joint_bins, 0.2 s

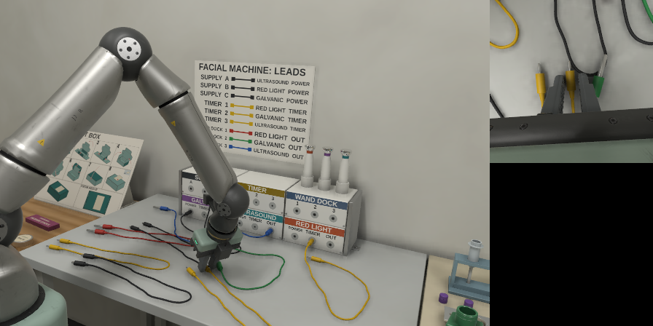R joints 16 37 -21 117 56 50 -146, 456 -160 17, 19 41 -89, 91 -41 0, 18. Torso joints 526. Base. Camera -272 -705 509, 82 51 -25, 53 -84 4

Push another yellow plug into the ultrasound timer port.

128 128 128 128 128 128 128 0 128 128 128 128
